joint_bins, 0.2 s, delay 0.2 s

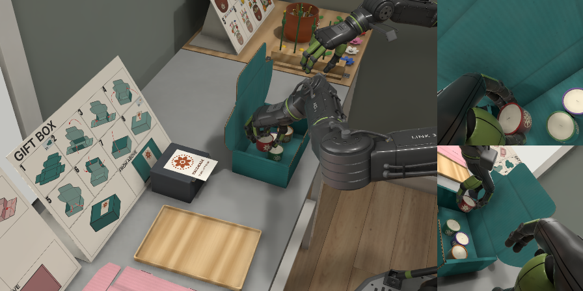R joints 44 56 -43 114 70 -48 -9, 508 -166 191, 31 18 -93, 57 75 34, 60, tips 15 10 124, 24 84 125, 6 84 125, -10 41 66, -22 39 59. L joints 80 27 -97 95 39 -69 82, 564 70 93, 6 1 -100, -100 -1 -6, 37, tips 15 -22 124, 24 -74 125, 6 -74 125, -10 -43 56, -22 -42 51. Torso joints 457. Base. Camera 265 1055 948, 30 -70 -65, -91 -41 1

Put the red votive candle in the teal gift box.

128 128 128 128 128 128 128 158 128 128 128 128 128 128 128 128 128 128 128 128 128 128 128 123 124 120 120 121 136 135 58 128 130 129 128 127 128 127 127 128 128 128 128 128 128 128 128 128 128 128
